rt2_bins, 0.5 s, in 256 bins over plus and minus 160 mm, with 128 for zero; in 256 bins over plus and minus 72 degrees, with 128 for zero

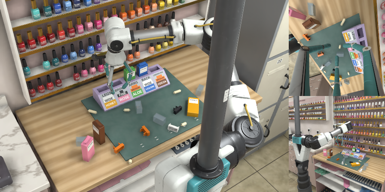R 630 -119 187, 2 -1 -100, 57 -82 1, 50, tips 0 -31 199, 27 16 199, -27 16 199. Base. Camera -329 477 1192, 58 -45 -68, -59 -81 4

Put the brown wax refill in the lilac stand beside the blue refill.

0 82 209 104 128 129 87 183 128 128 128 128 128 128 128 128 128 128 128 128
